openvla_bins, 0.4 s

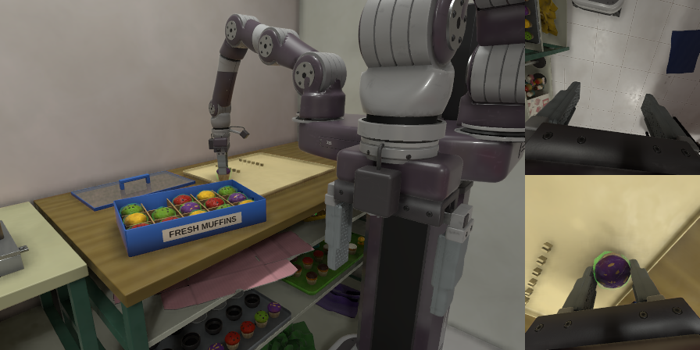R -145 -22 1188, 2 96 28, 0 28 -96, 51. L 121 98 318, 2 96 28, 72 18 -67, 94. Base. Camera 358, -2 -96 -28

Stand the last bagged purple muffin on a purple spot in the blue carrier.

127 100 120 128 128 128 131 128 128 128 128 128 128 255 128 128 128
